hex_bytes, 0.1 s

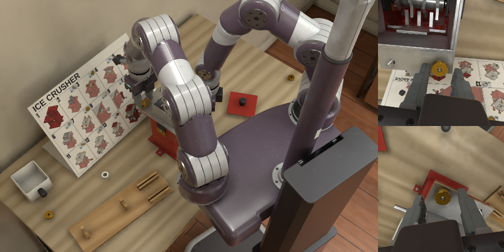R 54 1172 850, 1 100 0, -4 0 -100, 50. L -150 1173 910, 0 100 -1, -72 -1 -70, 36. Base. Camera 1364, 0 83 56, 100 0 0

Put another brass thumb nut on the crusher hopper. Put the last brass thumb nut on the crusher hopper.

8E376D7C77F47FC72C5427F08957A98047FF5E0674800800800
